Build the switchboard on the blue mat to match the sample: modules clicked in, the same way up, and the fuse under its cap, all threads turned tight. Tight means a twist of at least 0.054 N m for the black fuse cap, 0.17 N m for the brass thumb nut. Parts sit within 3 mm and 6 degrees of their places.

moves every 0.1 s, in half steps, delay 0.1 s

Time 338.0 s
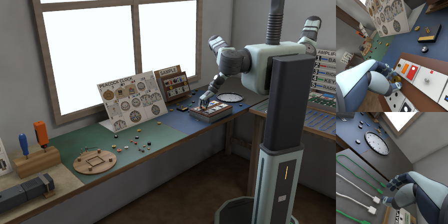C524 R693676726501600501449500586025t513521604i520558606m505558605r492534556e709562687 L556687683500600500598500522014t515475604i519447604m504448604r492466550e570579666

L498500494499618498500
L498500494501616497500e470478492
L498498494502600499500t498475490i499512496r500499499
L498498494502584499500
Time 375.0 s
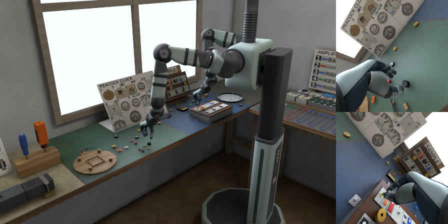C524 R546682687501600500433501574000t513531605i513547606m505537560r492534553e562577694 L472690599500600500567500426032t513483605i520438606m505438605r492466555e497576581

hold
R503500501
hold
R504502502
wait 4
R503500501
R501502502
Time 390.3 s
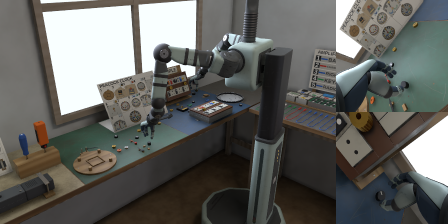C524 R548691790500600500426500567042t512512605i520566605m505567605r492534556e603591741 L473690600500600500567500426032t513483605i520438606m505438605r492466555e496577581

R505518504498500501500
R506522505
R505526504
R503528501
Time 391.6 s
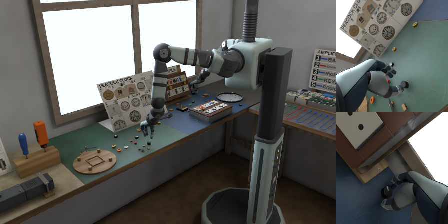C524 R549700791500600500426500567033t512517605i520561606m505562605r492534556e602601740 L473690600500600500568500426032t513483605i520438606m505438605r492466555e497577581

Rt500504500i500494500m500495500
Rt500504500i500495500m500495500
Rt501506499i499496499m500497499r500500499
Rt502520494i499492497m500491496r500500498
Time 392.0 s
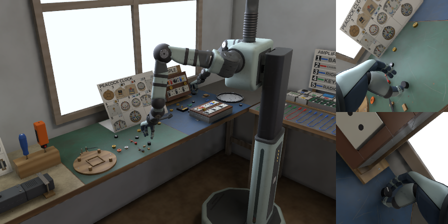C524 R549700791500600500426500567023t512521605i520556606m505556606r492534556e602601740 L473690600500600500568500426032t513483605i520438606m505438605r492466555e497577581

R502496499t504531487i498487495m500486493r500500497
R502488499t503530487i498486495
R502476499t503531487i498484495m499485494r500500498
R503452498t503530487r500500498
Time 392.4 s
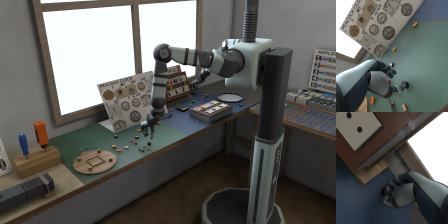C524 R549698791500600500426500567020t513523604i520556605m506555605r492534553e602599740 L473690600500600500567500426032t513483605i520438606m505438605r492466555e497577581

R503428498t503528488i498485495r500500498
R502414499t502525490i498487496m500487495r500500498e523434509
R502414499t502521493i498489497m500490496r500500498e521434502
R503432498t501518494i498490498m500491497r500500498e512450499
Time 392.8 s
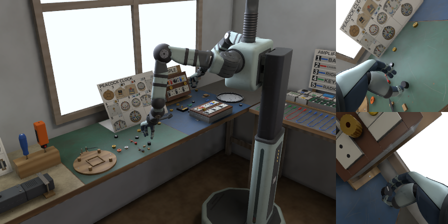C524 R549682791500600500426500567020t513524604i521556605m505555605r492534550e607584742 L473690599500600500568500426032t513483605i520438606m505438605r492466555e497577581

R502454499t501516495i498491498m500492497r500501498e506470498
R502480499t501514496i498492498m500493497r500501498
Rt501512497i498493498m500494498
Rt501511497i498494498r500501499
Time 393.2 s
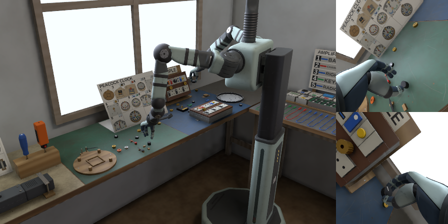C524 R549676791500600500426500567021t513523604i521556606m505556605r492535548e608580742 L473690600500600500568500426032t513483605i520438606m505438605r492466555e497577581

Rt501513496i498493498m500493497
R504498495t502517495i499492498m500492497r500501499
R505496479500506500500t502520493i499490497m499490496
R508494458500514500500t502523492i498489497m499489496
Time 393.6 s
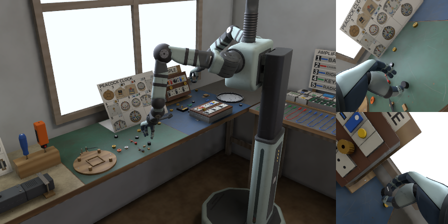C524 R550676789500600499428500570020t513523604i521556605m505555605r492536547e608578741 L473690600500600500567500426032t513483605i520438606m505438605r492466555e497577581

R511494424500526500500
R514494393500538500500i498488496
R517496374500544500500
R517498367499546498500
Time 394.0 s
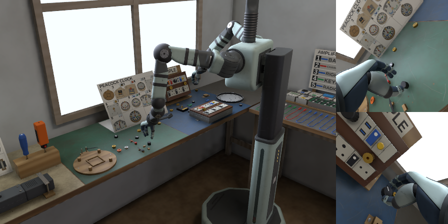C524 R552675770499600499447500585020t513523604i520556605m504555605r492536547e607570739 L473690600500600500568500426032t513483605i520438606m505438605r492466555e497577581

R517500367499546498500
R519500365501546497500t502521493i498489497
R519500365501548497500
R519500365500548500500
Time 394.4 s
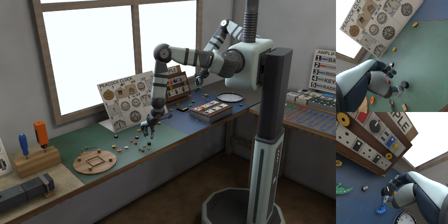C524 R556675742500600500478500597020t513523604i520556605m504555605r492536547e590569729 L473690600500600500567500426032t513483605i520438606m505438605r492466555e497577582

R521504364500548500500e391512402
R522508366499548498500t502520493i499490497m500491496e395504380
R521516372499546498500e412508376
R520522384499542498500t501519494e435520392
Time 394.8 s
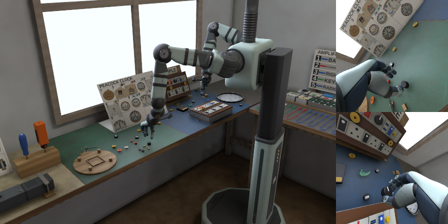C524 R559676714499600500511500599020t513523604i521556605m504555605r492536547e569571706 L472690599500600500568500426032t513483605i520438606m505438605r492466555e497577581

R516524414499532498500e459526426
R511520446499522498500e478526464
R507512475e490516485
hold
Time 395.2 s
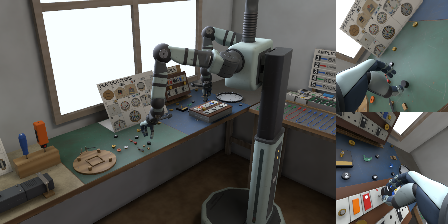C524 R561680701500600500528500596020t512523604i521556605m504555605r492536547e563575696 L473690599500600500567500426032t513483605i520438606m505438605r492466555e497576582

hold
hold
hold
hold
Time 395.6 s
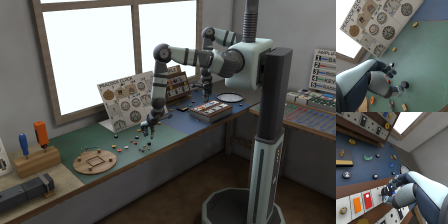C524 R561680701500600500528500596020t512523604i521556605m504555605r492536547e563575696 L473690599500600500567500426032t513483605i520438606m505438605r492466555e497577582

R502504499500502500500
R502508499
R503514498500502500500
R503516498500504500500
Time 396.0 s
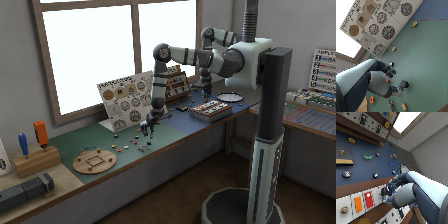C524 R561682700500600500529500596020t512523604i521556605m504555605r492536547e562577695 L473690599500600500568500426032t513483605i520438606m505438605r492466555e497577582

R504516499
R503512501
hold
hold
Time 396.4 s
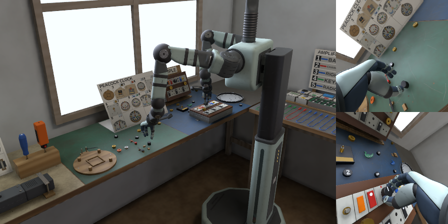C524 R561685700501600500530500595020t512523604i521556605m504555605r492536547e562579695 L473690599500600500567500426032t513483605i520438606m505438605r492466555e497577582

hold
R503502501
R503504501t503519494i498490497m501491497
R504508499
R504510499
R502508499
